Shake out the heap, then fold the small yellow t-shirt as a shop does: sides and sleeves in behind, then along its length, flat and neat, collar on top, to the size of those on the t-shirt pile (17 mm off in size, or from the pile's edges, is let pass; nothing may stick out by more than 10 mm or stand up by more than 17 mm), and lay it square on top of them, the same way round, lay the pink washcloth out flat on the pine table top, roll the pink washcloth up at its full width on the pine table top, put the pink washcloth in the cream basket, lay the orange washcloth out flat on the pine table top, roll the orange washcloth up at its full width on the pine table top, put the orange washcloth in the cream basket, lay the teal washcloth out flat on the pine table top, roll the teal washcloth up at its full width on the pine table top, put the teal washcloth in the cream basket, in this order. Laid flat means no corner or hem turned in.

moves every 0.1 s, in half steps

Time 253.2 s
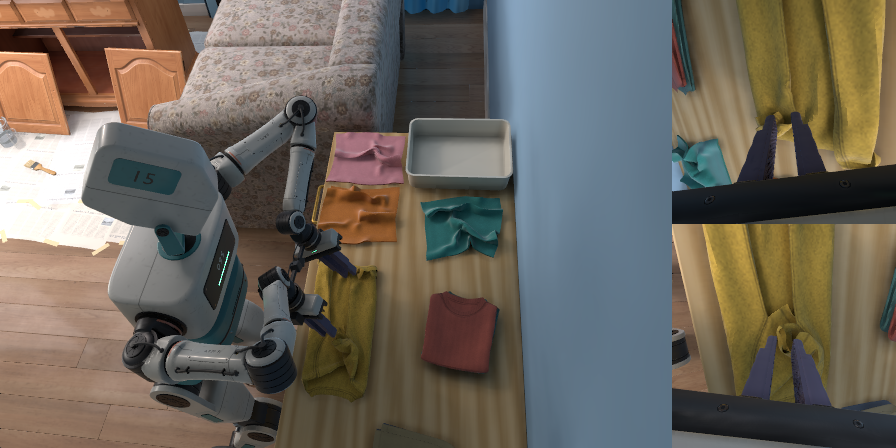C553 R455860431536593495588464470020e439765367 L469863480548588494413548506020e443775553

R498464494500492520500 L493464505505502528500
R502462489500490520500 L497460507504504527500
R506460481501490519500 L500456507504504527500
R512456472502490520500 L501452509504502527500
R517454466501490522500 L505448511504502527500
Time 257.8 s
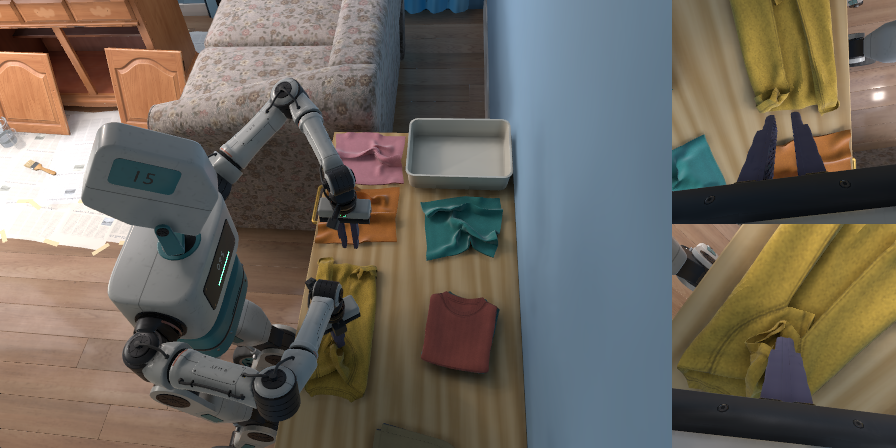C553 R460871428500600500589500546000e440780360 L472836485501600500401501514020e439761552

R477500485
R477500485
R477500485
R478500486
R478502486
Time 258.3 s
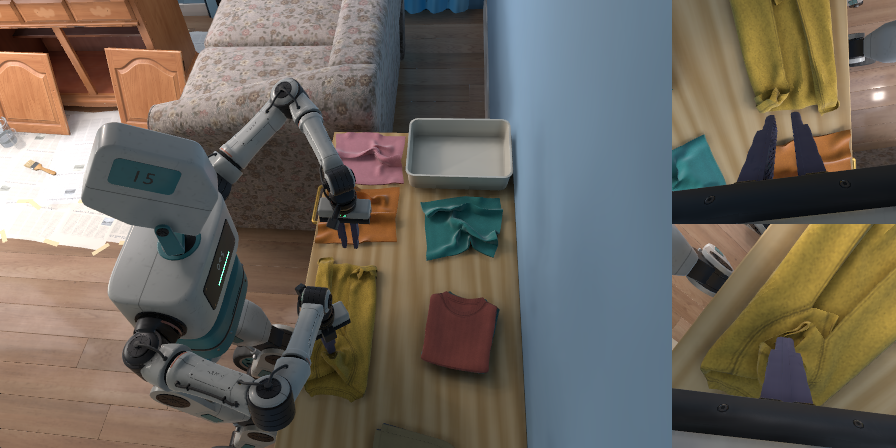C553 R454871424500600500589500546000e438779355 L472836485501600500401501514020e439761552

R477502485
R477502485e492488486
R479502488e493490487
R480502490
R484502492
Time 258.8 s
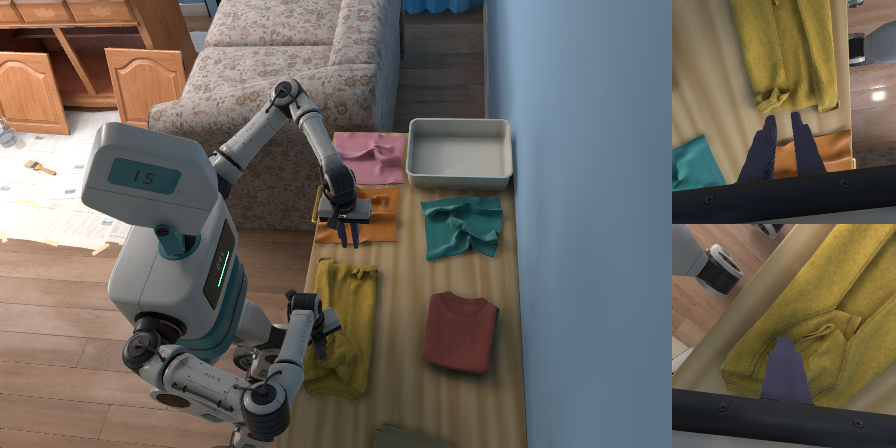C553 R448872420500600500589500546000e436778351 L472836485501600500401501514020e439761552

R490502493
hold
hold
hold
R500492500 L502506499500498500500
R500486503500502500500 L502512496
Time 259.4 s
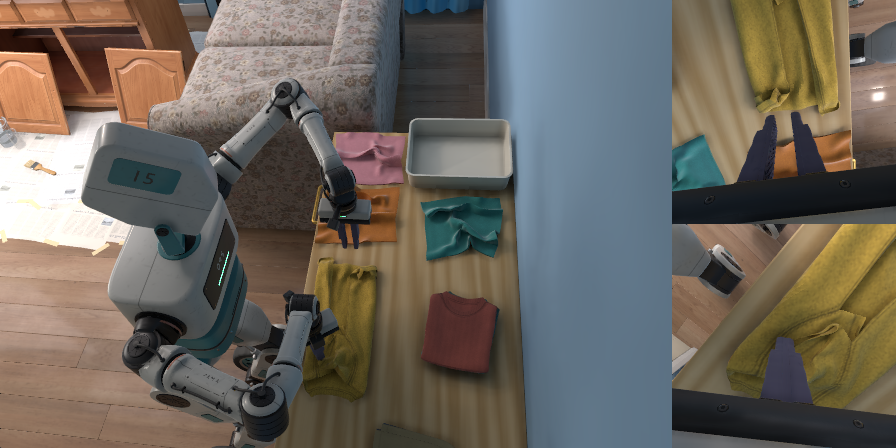C553 R447871420500600500589500546000e436778350 L472837484500600500401501513020e439761552

R502478503500504500500 L504520492500496500500
R503474505498504501500 L506524488500494500500
R505474507498504501500 L507528485501494502500
R507478507500506500500 L508530487500496500500
R513488508500508500500 L510530486500496500500e513502483
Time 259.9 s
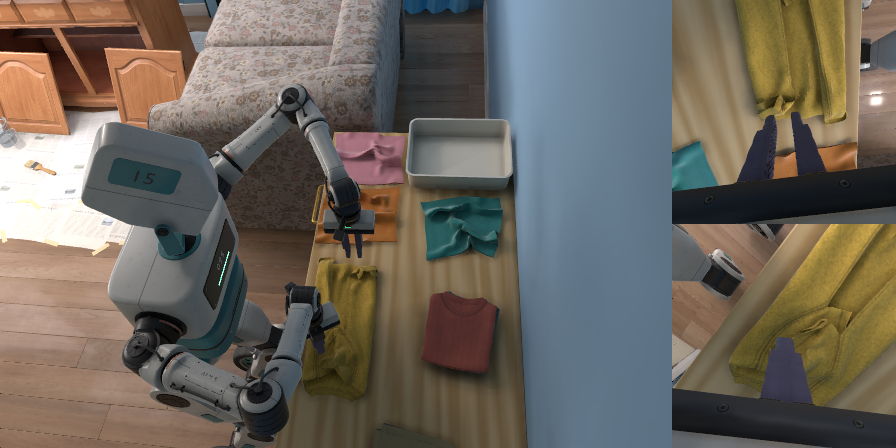C553 R449864421500600500591500541000e436775351 L474844481500600500400500509020e443763549

R520496510500512500500 L508528484500494500500
R531500510500514500500 L508528484
R541500510500516500500 L508528484500496500500
R545500507500516500500 L510526486500496500500
R541500505500516500500 L510526486499496498500
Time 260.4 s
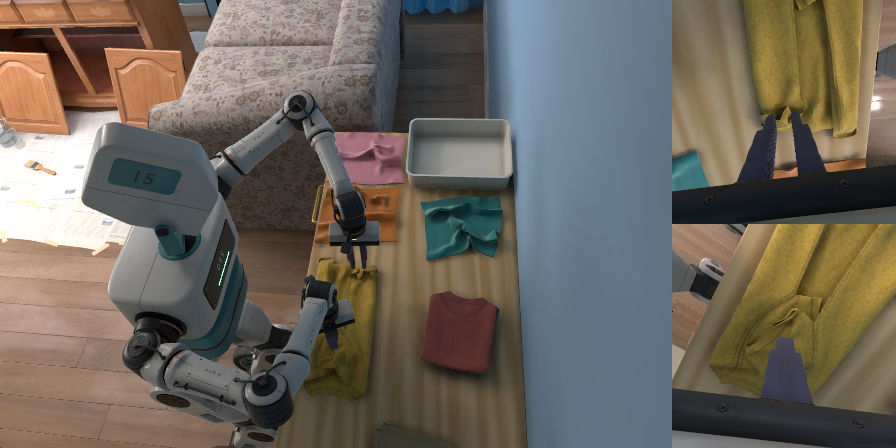C553 R459864424499600500596501528000e438776355 L476852477500600501400500504020e447764543

R530502503500514500500 L507528485499496498500
R520506500500510497500 L507530485500496500500
R512520496500506497500 L507534485500496500500
R507530493 L504536485500496500500
R502528489 L502532489499496498500
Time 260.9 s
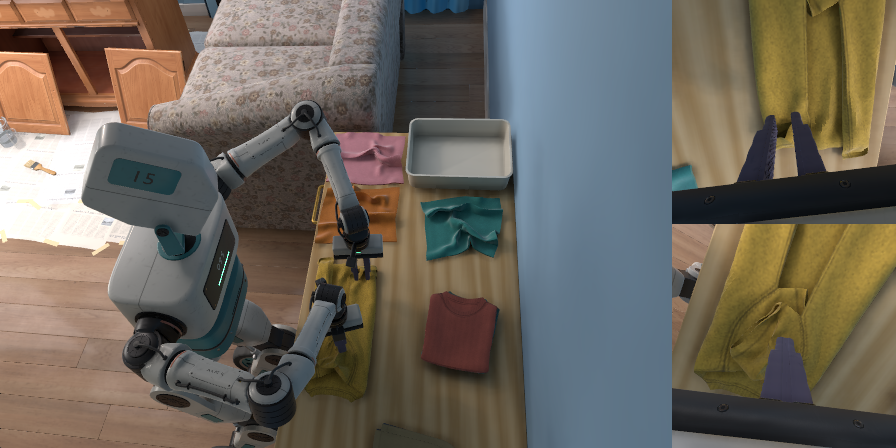C553 R463869423500600500598500521000e438778356 L478861473500600501400500500020e451768539

R499518488500500500500 L503526493499496498500
R496510483 L500524497
R495506479 L503522498
R491504474 L500520497
R488502469e487492475 L499520498
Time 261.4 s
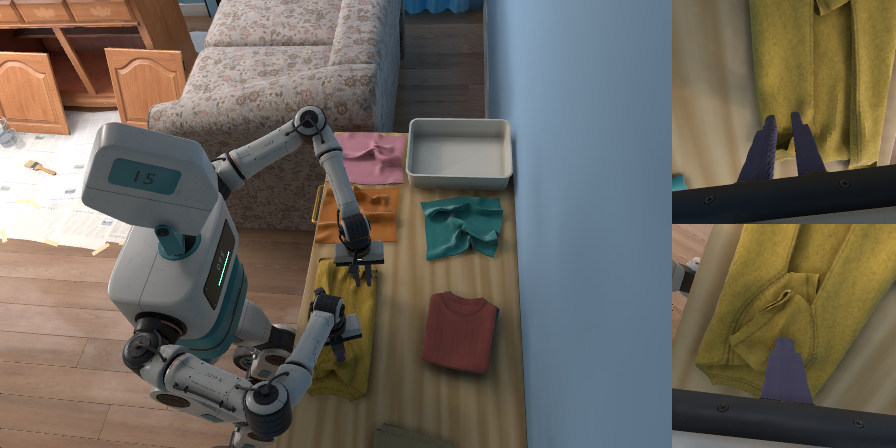C553 R461871417500600500598500521000e437780352 L478867472500600500400500499020e452772537

R486500466 L500518500
R483500463 L502516499
R482502461 L502512499
R482500464 L502508499
R485500472 L500506500
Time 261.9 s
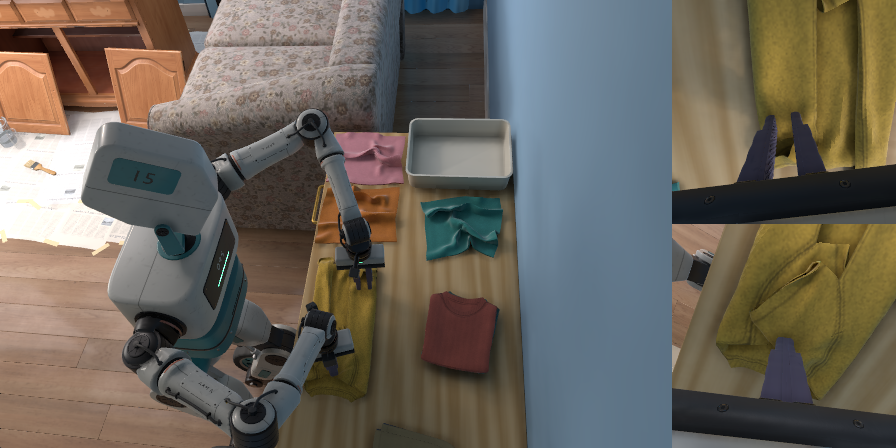C553 R456871408500600500598500521000e431778343 L478871472500600500400500499020e453774536

R489500478
R495500489
R498500497
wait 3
R500502500
hold
